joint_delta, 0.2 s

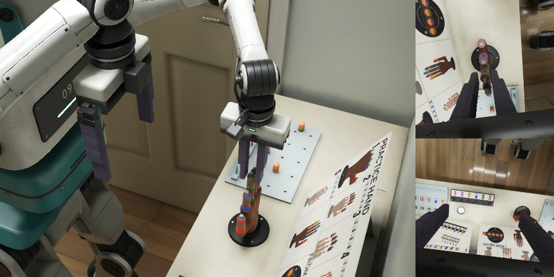R joints 143 30 -97 87 -44 111 -117, 360 -139 477, 0 0 -100, 0 100 0, 128. L joints 113 23 -109 86 -68 83 -32, 497 100 215, 0 0 -100, -100 -1 0, 22. Torso joints 371. Base. Camera 729 -650 1094, -29 65 -70, 92 40 -1

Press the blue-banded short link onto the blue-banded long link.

R500499500499500500500500 L523513514496516532488498
